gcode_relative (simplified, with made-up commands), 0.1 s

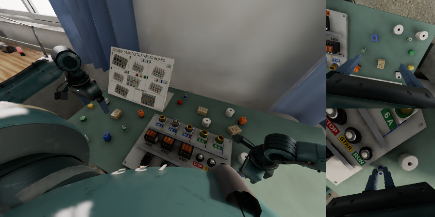R 354 -183 37, 0 0 -100, 94 -35 0, 16. L 305 447 176, 1 0 -100, 1 100 0, 110. Base. Head 25 47. Camera 102 34 546, 62 29 -73, 42 -91 0

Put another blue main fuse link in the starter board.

T1 G91 G1 X0.0 Y0.0 Z4.9 A0.0 B0.0 C0.0 S0.0
